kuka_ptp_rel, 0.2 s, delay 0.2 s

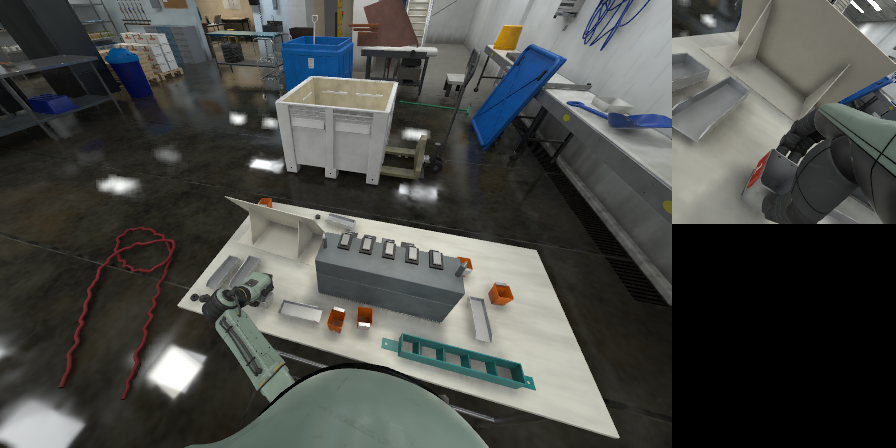R joints -61 12 95 -38 -86 61, 449 409 69, 11 -1 -99, 99 -7 11, 50, tips 20 21 149, 31 89 150, 9 90 150, -13 49 72. Torso joints 660. Base. Head 15 45. Camera 109 21 883, 68 18 -71, 26 -97 0

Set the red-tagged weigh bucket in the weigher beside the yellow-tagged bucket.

PTP_REL {A1 0.55, A2 1.72, A3 4.04, A4 -0.05, A5 -4.66, A6 -3.40}
GRIP(34.9)
SET_ring({ring_x 0.0, ring_y 0.5, ring_z -1.6})
